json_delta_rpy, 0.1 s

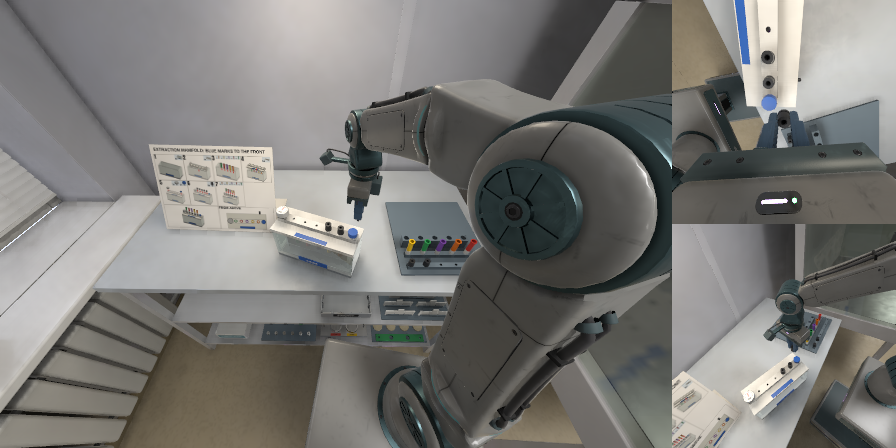R 431 178 223, 0 0 -100, 100 -9 0, 17. Base. Camera 2 164 641, 67 12 -74, 17 -98 0

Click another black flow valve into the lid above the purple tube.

{"arm": {"position": {"x": -1.2, "y": 26.3, "z": 8.1}, "rotation": {"roll": -0.2, "pitch": 0.0, "yaw": -1.9}, "grip": 0.00}}
